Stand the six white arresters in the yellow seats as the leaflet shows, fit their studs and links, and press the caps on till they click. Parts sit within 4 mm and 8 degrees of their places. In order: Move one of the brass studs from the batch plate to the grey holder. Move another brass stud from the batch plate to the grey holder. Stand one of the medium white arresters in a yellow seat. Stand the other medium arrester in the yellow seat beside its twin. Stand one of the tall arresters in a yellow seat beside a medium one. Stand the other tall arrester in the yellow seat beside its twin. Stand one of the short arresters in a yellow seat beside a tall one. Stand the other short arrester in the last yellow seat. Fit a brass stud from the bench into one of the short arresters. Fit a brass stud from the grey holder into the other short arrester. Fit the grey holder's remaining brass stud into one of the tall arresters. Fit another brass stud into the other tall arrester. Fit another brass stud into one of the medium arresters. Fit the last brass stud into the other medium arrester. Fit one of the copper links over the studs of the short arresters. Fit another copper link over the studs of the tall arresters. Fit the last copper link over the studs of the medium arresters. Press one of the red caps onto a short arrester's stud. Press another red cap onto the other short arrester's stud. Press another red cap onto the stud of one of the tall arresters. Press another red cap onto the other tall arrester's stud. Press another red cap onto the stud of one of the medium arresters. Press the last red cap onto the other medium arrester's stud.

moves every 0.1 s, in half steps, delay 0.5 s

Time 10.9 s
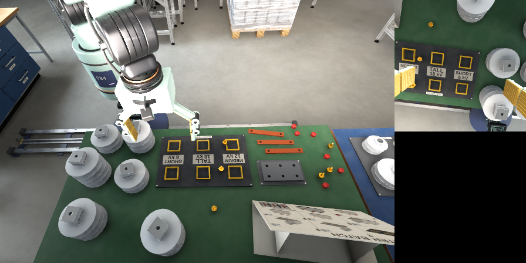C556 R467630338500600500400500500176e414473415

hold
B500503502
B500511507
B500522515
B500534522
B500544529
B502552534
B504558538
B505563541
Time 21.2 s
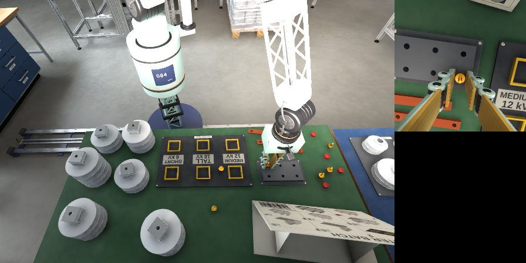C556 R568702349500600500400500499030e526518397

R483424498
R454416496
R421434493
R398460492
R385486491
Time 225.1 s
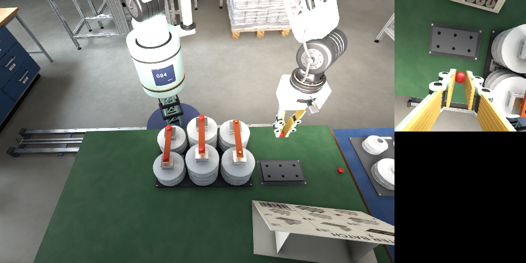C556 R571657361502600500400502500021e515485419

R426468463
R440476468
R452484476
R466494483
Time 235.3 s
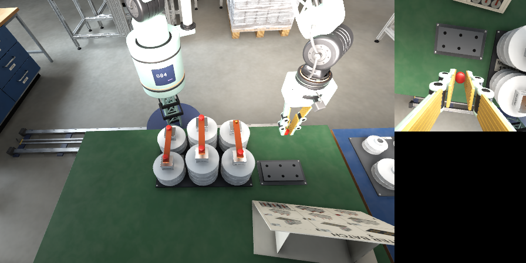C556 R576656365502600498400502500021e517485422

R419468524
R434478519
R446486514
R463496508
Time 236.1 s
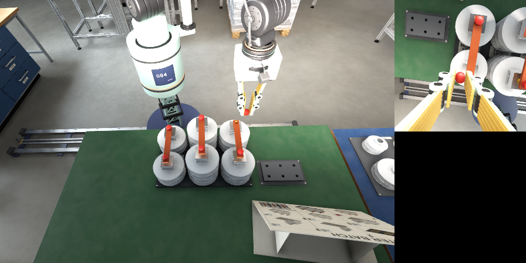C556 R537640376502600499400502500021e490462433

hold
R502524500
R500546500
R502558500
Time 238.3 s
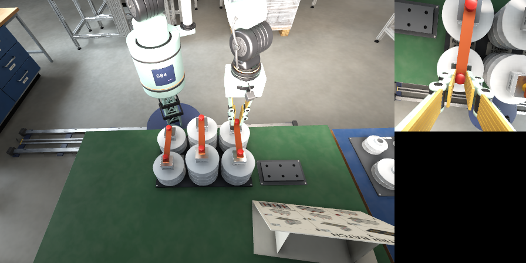C556 R532659378500600500400500500021e496471423

R500486500
R500462500
R500434500
R500416500
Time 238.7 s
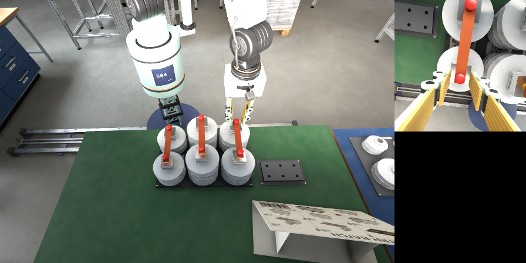C556 R532658378500600500400500500042e496471423

R502412500
R500414500
R500426500
R500442500
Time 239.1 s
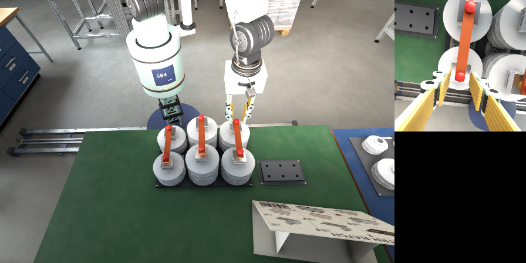C556 R532653378500600499400500500042e495469425

R502464500
R502484500
hold
hold
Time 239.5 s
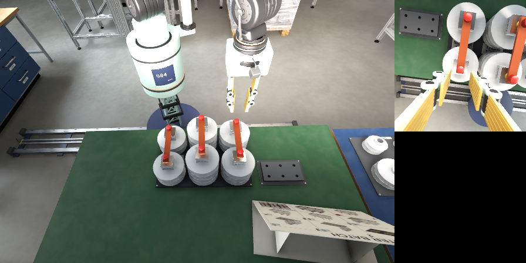C556 R532635378500600499400500500042e487459435

hold
hold
hold
hold
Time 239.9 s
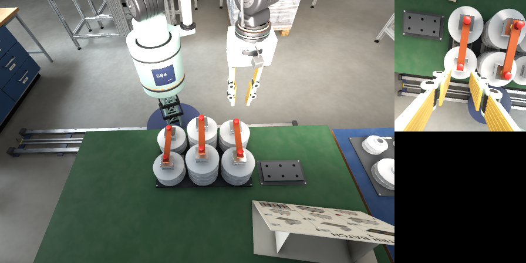C556 R532628378500600499400500500042e483456440

hold
hold
hold
hold
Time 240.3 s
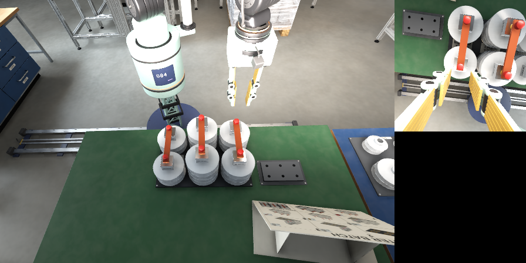C556 R532629378500600500400500500042e483456439

hold
hold
hold
hold
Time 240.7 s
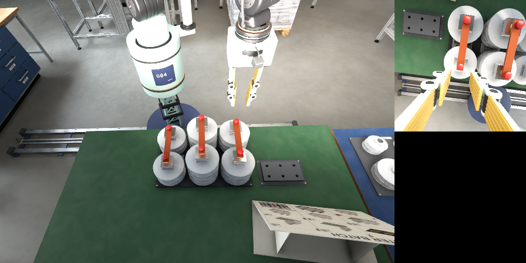C556 R532629378500600500400500500042e483456439

done
